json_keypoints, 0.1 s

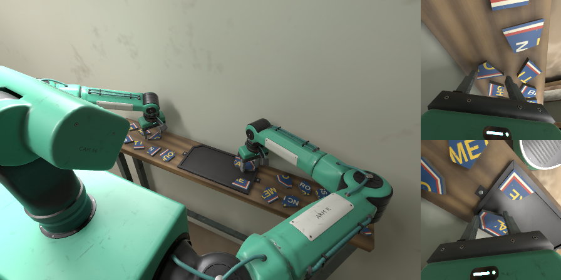R 631 -153 38, 5 6 -100, -75 66 0, 57. L 634 334 31, 13 21 -97, -84 54 0, 69. Base. Camera -25 -283 780, 67 32 -68, 43 -90 0
{"right": {"points": [624.5, -160.3, 157.2, 659.1, -178.7, 37.5, 602.0, -127.8, 37.6]}, "left": {"points": [618.6, 309.2, 147.1, 596.7, 358.1, 30.9, 671.9, 310.3, 30.7]}, "base": [0.0, 0.0, 0.000]}

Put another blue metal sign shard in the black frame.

{"right": {"points": [626.7, -160.7, 148.3, 659.0, -177.3, 28.6, 606.2, -130.3, 28.7]}, "left": {"points": [618.5, 309.6, 140.9, 596.7, 358.5, 24.7, 671.9, 310.7, 24.6]}, "base": [0.1, 0.0, 0.000]}
